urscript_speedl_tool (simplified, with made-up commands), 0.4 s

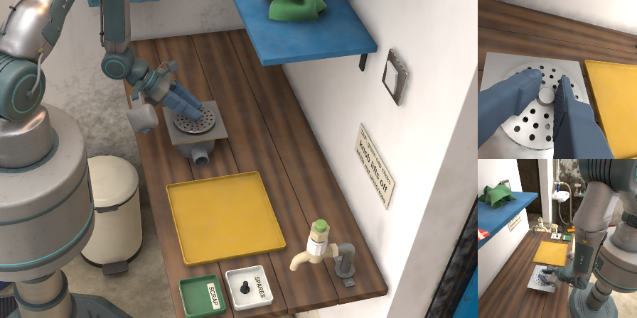R -56 1236 1395, 80 59 -12, -7 -11 -99, 20. Camera 2176, 3 71 71, 100 -5 0

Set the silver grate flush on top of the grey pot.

speedl(in_tool([-0.018, -0.002, 0.012, 0.00, 0.00, 0.00]), a=5)
rq_move(254)
